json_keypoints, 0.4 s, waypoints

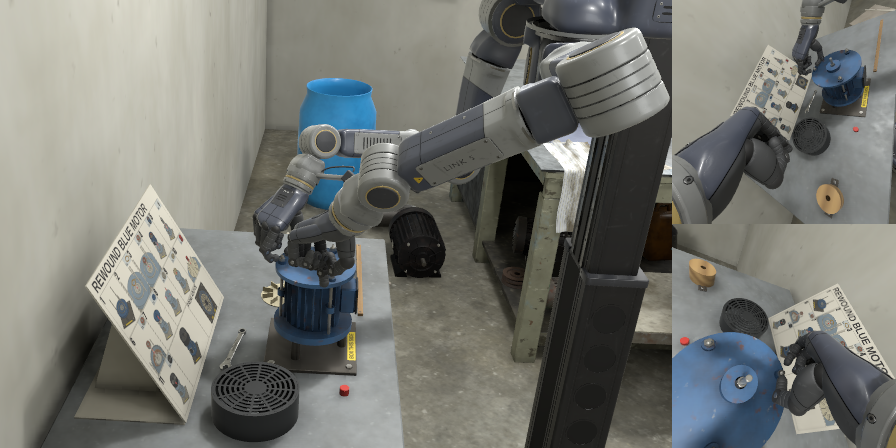R 494 -4 196, 1 2 -100, 62 78 2, 9, tips 17 30 106, 18 64 108, 6 43 74, -10 40 66, -21 39 59. L 409 294 324, 0 0 -100, -71 71 -1, 0, tips 21 -44 80, 17 -48 125, 6 -44 74, -10 -40 66, -22 -39 59. Base. Camera 406 1308 898, -1 -90 -43, -100 -2 5
{"right": {"points": [492.1, -5.8, 316.0, 484.6, -15.1, 195.7, 502.5, 7.3, 196.3], "thumb": [17.2, 29.9, 106.4], "index": [17.5, 64.1, 108.2], "middle": [6.0, 43.0, 73.7], "ring": [-9.9, 40.5, 66.2], "little": [-21.2, 39.3, 59.1]}, "left": {"points": [408.0, 294.3, 444.2, 401.5, 301.0, 324.2, 415.6, 286.8, 324.3], "thumb": [21.3, -44.3, 80.4], "index": [17.5, -48.1, 124.7], "middle": [6.3, -43.9, 74.4], "ring": [-9.8, -40.3, 66.5], "little": [-21.8, -38.7, 59.3]}, "base": [0.0, 0.0, 0.000]}

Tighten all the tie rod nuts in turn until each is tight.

{"right": {"points": [490.7, -7.1, 310.2, 485.0, -14.3, 189.7, 503.3, 8.6, 191.0], "thumb": [17.3, 29.9, 106.4], "index": [18.1, 64.5, 107.8], "middle": [5.8, 43.4, 73.4], "little": [-21.7, 39.4, 58.7]}, "left": {"points": [407.3, 294.5, 444.2, 401.5, 301.0, 324.1, 415.5, 286.8, 324.3], "thumb": [21.6, -45.1, 81.1], "index": [17.0, -47.3, 124.3], "middle": [6.2, -43.6, 74.6], "ring": [-9.9, -40.0, 67.0], "little": [-21.8, -38.7, 60.0]}, "base": [0.3, 0.2, 0.000]}
